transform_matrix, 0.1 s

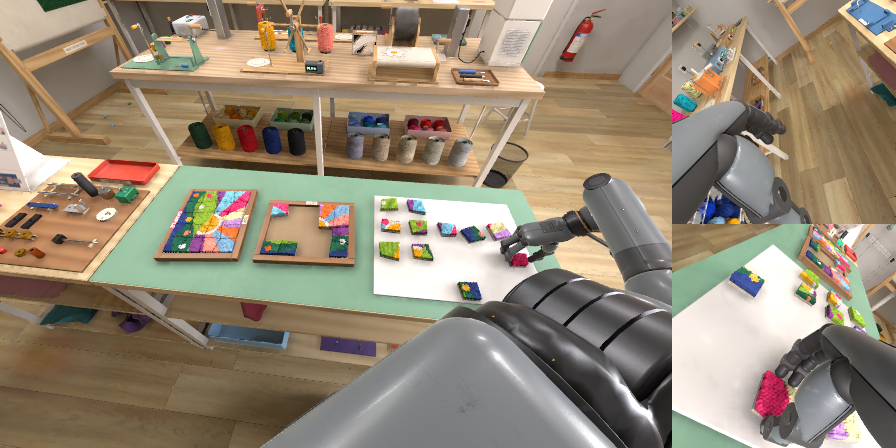R 176 -674 29, -1 0 -100, 66 75 0, 44, tips 17 15 124, 26 75 125, 6 76 125, -13 40 66. L 483 477 309, 0 1 -100, -39 -92 -1, 96, tips 17 13 122, 29 -106 123, 6 -107 125, -18 -107 121. Base. Head -31 50. Camera 116 -40 632, 54 -33 -77, -52 -85 0
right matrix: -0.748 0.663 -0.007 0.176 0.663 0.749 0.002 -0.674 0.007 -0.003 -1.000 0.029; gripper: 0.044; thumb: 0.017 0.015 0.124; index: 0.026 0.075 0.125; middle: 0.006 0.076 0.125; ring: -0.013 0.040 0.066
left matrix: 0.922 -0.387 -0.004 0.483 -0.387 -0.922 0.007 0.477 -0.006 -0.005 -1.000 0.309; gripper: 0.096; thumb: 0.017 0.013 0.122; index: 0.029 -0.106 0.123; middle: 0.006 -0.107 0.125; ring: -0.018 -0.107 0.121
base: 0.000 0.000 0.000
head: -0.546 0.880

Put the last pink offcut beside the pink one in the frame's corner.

right matrix: -0.748 0.663 -0.006 0.176 0.663 0.748 0.003 -0.674 0.007 -0.002 -1.000 0.030; gripper: 0.028; thumb: 0.017 0.025 0.123; index: 0.026 0.071 0.124; middle: 0.006 0.071 0.123; ring: -0.013 0.040 0.064
left matrix: 0.922 -0.387 -0.004 0.483 -0.387 -0.922 0.007 0.477 -0.006 -0.005 -1.000 0.308
